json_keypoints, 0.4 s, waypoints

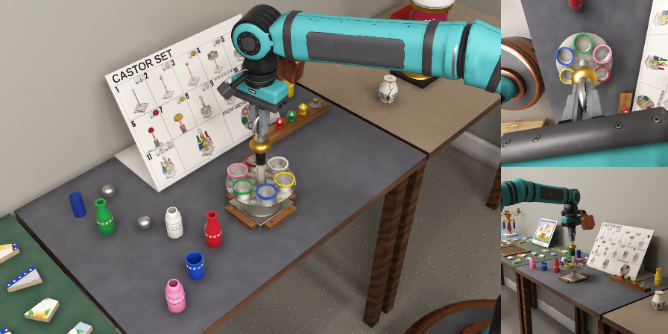R 553 387 229, 0 0 -100, 89 45 0, 8. Camera -358 830 1009, 68 -31 -66, -43 -90 -2
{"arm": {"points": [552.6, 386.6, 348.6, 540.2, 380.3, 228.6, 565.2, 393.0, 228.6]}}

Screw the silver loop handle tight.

{"arm": {"points": [553.0, 385.8, 349.1, 543.3, 383.0, 229.1, 562.6, 388.3, 229.1]}}
